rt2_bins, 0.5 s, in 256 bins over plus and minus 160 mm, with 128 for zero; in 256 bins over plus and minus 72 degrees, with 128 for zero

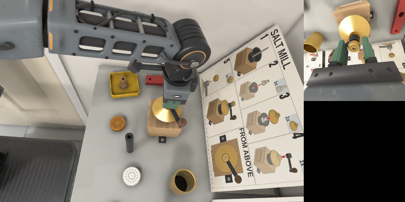R 669 160 928, 0 0 -100, 0 100 0, 35. Camera 596 -111 1380, 5 49 -87, 100 5 8

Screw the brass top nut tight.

0 128 127 128 128 128 128 255
